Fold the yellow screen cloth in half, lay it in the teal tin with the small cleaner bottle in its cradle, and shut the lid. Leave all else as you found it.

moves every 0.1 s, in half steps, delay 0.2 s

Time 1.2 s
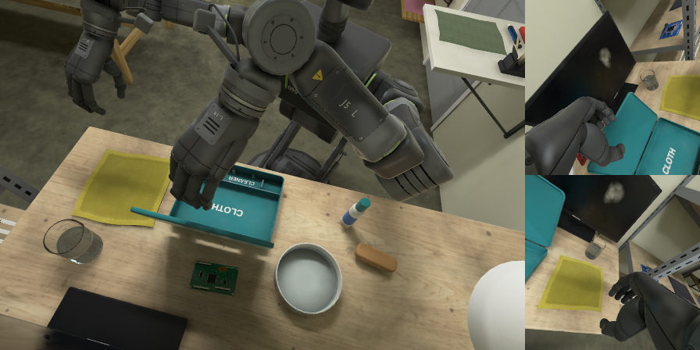C560 R422615363499600499448499415045t516517624i521577625m504578625r488577622l472581609e425605451 L484590304499600499571501570044t515482624i521423625m504423625r488423622l472419609e567586309

R490522530500490500500t500503500i500498500m500499500 L440548577501516502500t500497500i500502500m500501500e455518515
R490522530500490500500t499492502i500504501 L441552576501516502500t500508502i500496501
R491522529498490501500 L444554573498516501500
R491520529498492501500 L446558569498514501500
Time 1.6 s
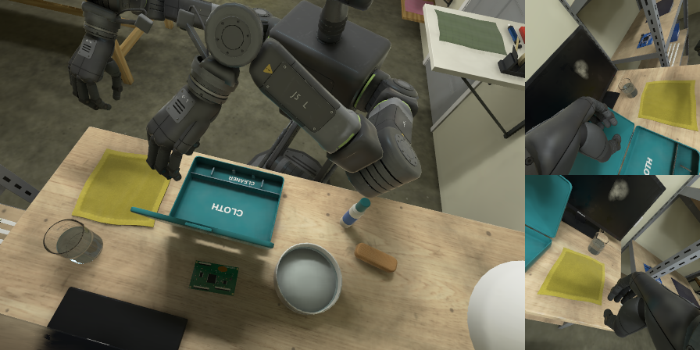C560 R419620369499600498454498411024t516531622i521569624m504573624r488575622l473577609e426609460 L470600320499600499579502561024t516469622i521431624m504427624r488425622l473423609e558590312

R493518525498492501500 L446562569500514503500
R494514521500492500500 L446564569500514503500
R495512518500494500500 L446564569500516503500
R495510515500496500500 L449560566500514500500e457520530
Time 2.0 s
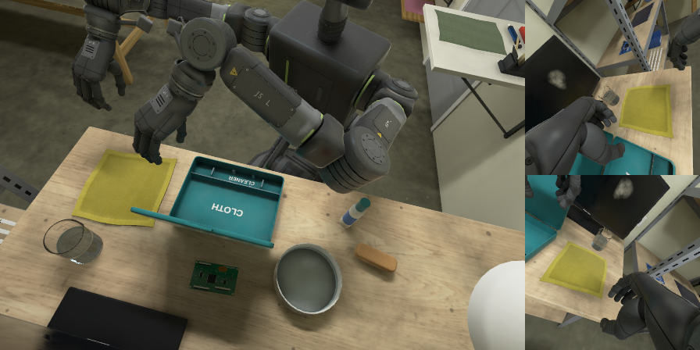C560 R417625375499600497460497409039t515520625i521574626m504574625r488575622l473577609e427612468 L458612334498600499585503552039t515480625i521426626m504426625r488425622l473423609e548595316

R496508511498496501500 L454554559500512500500e465502530
R499504508 L466542546500510503500e480488523
R501500507500498500500 L478528533500508503500e489482518
R503500503 L490512516e492488512
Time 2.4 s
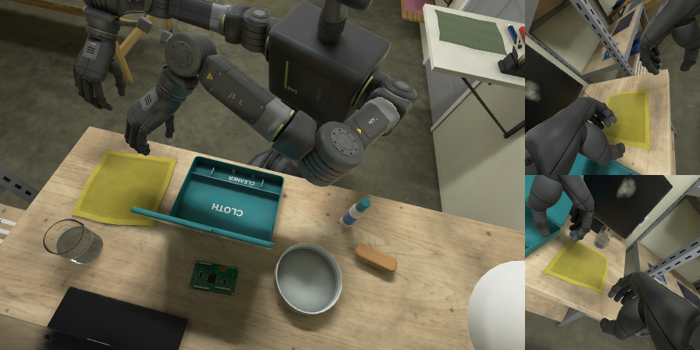C560 R415627378499600497463496407039t515520625i521574626m504574625r488575622l473577609e428614471 L448625347498600498590503544039t515480625i521426626m504426625r488425622l473423609e540599321

Le497496505
hold
hold
hold
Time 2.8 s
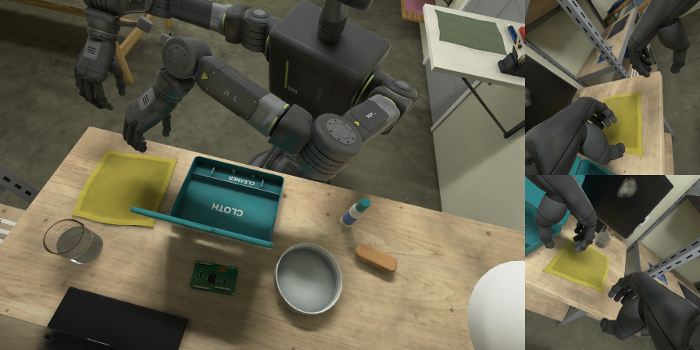C560 R415628378499600497463497407039t515520625i521574626m504574625r488575622l473577609e428614473 L445628350497600498591504542039t515480625i521426626m504426625r488425622l473423609e538597324

L504498502
hold
R504496502
R506494500
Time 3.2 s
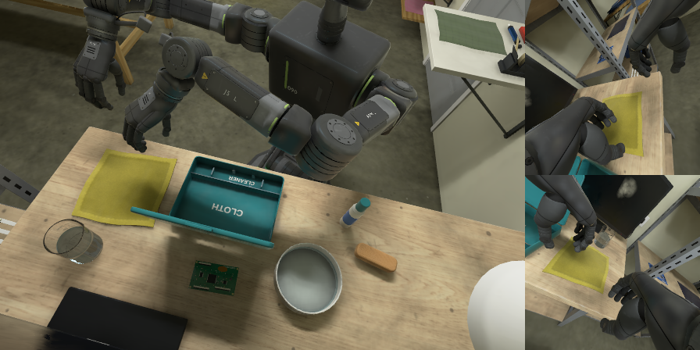C560 R415628378499600497463497407039t515520625i521574626m504574625r488575622l473577609e428614472 L445628350497600498591504542039t515480625i521426626m504426625r488425622l473423609e538596324

hold
hold
hold
hold
B500495506
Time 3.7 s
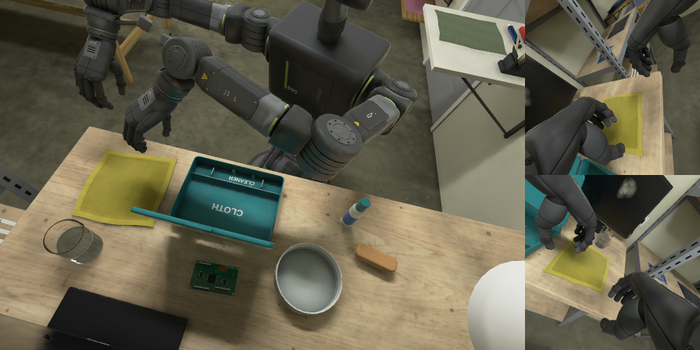C560 R416627378499600497463497407039t515520625i521574626m504574625r488575622l473577609e428614472 L445628350497600498591504542039t515480625i521426626m504426625r488425622l473423609e538597324

B499487516
B498477529
B497468540
B497459549
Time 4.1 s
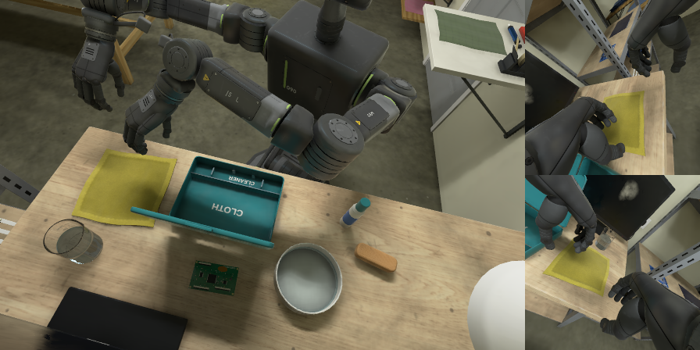C560 R415627376499600497466497406039t515520625i521574626m504574625r488575622l473577609e425614471 L446628348497600499589504545039t515480625i521426626m504426625r488425622l473423609e538597325

B497452558
B498447564
L502498499 B498444569
B498442571
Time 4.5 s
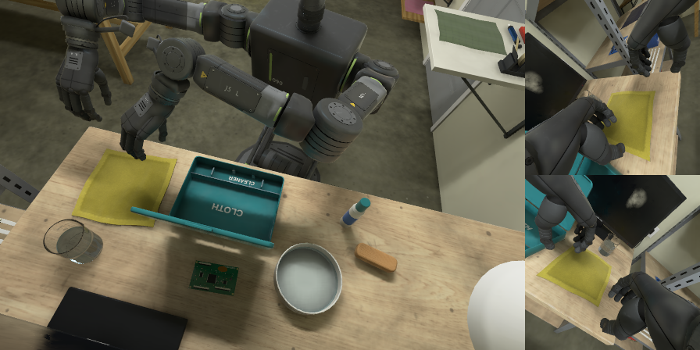C560 R410627367500600496481496402039t515520625i521574626m504574625r488575622l473577609e408614463 L444628344497600498582504558039t515480625i521426626m504426625r488425622l473423609e540596334

B498442571
B498442571
B498445567
B498450562
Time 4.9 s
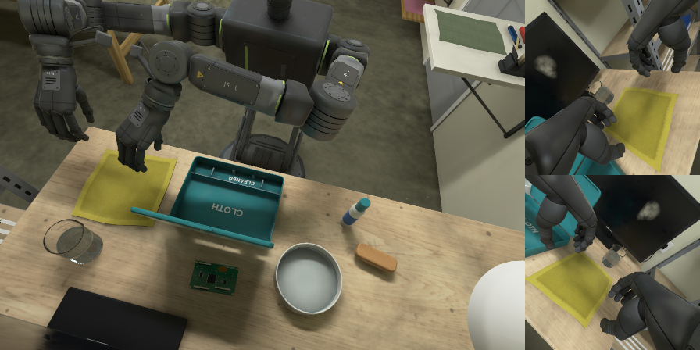C560 R406627351500600497502497400039t515520625i521574626m504574625r488575622l473577609e384614445 L444628337498600497568504574039t515480625i521426626m504426625r488425622l473423609e540597347

B497457554
B497464545
B498472535
B499480524
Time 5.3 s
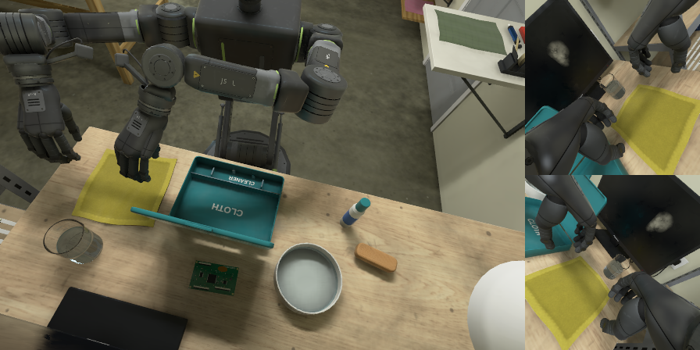C560 R405627338501600497520497402039t515520625i521574626m504574625r488575622l473577609e366614426 L445628331498600497553503584039t515480625i521426626m504426625r488425622l473423609e538597358

B499490512
hold
hold
hold
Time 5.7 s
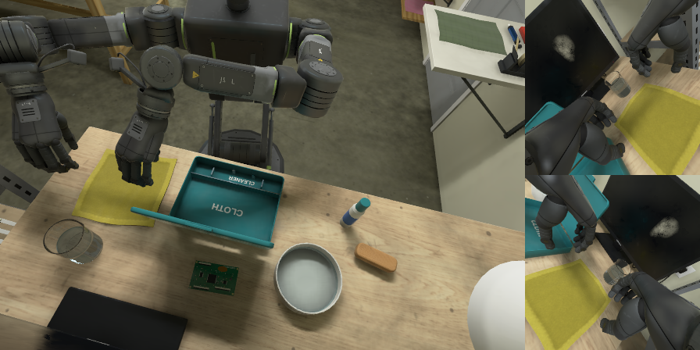C560 R405627334501600497526497403039t515520625i521574626m504574625r488575622l473577609e359614417 L445628329498600497548503588039t515480625i521426626m504426625r488425622l473423609e537597363

hold
hold
hold
hold
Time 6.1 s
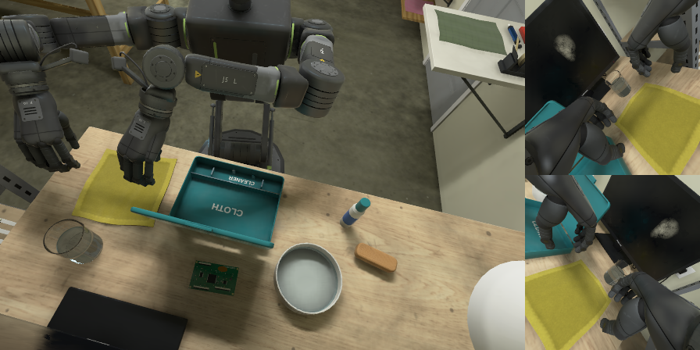C560 R405627334501600497526497403039t515520625i521574626m504574625r488575622l473577609e359614417 L446628329498600497548504588039t515480625i521426626m504426625r488425622l473423609e536596363

hold
hold
Lt500504500i500494501m500497501r500502499
Lt499514501i501484502m500489502r500516492l501506499
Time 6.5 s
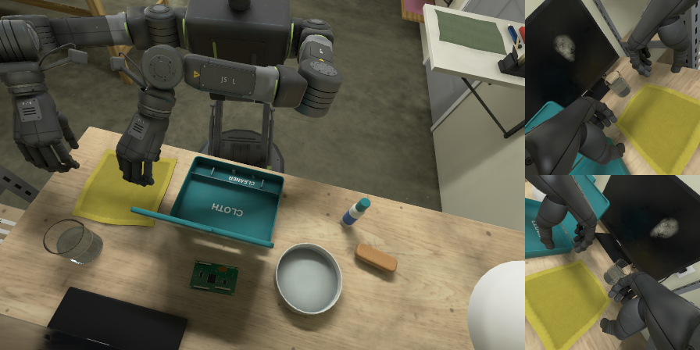C560 R405627334501600497526497403039t515520625i521574626m504574625r488575622l473577609e359614417 L446628329498600497548504588039t515480625i521426626m504426625r488425622l473423609e536596363

Lt500525500i502474500m501478501r501530476l504526489
Lt500527498i503476497m502473499r502531457l507539467
Lt500519497i502484496m502478498r501519456l504530454
Lr501506470l502512465
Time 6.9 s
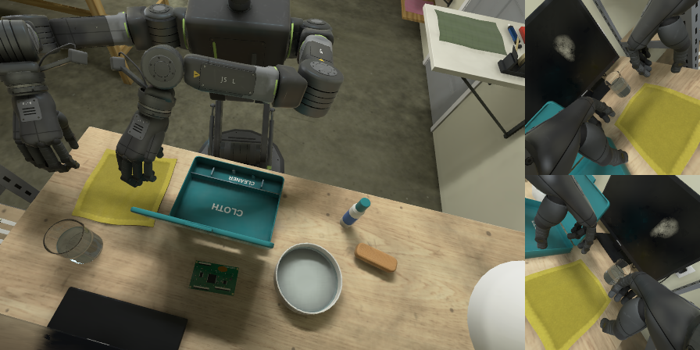C560 R405627334501600497526497403039t515520625i521574626m504574625r488575622l473577609e359614417 L446628329498600497548504588076t515499626i522405627m505411627r490448606l475440604e536596363

Lr501499489l500500482
Lr500500495
R501502502 L500502503t500493501i500501500m500504500l500499497
R503520500 L495520504t500489501i500506500m500510500r500500498e493498501
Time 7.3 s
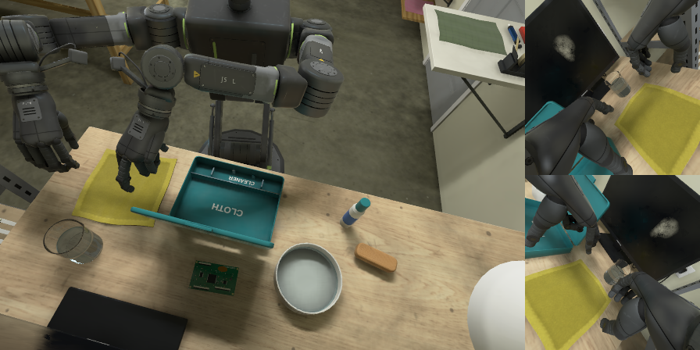C560 R405627334501600497526497403039t515520625i521574626m504574625r488575622l473577609e359614417 L446628329498600497548504588096t515512623i523398626m506394625r490460568l478462562e536596363

R503542500500498500500 L490540504t500487501i500509499m500513500e490500501
R506562498 L487560503500498500500t500488500m500513500e487514498
R509570498 L484568503t500488500i500507499m500512500l501500500e486524496
R510560499 L489560502t500487500i500510500m500512500
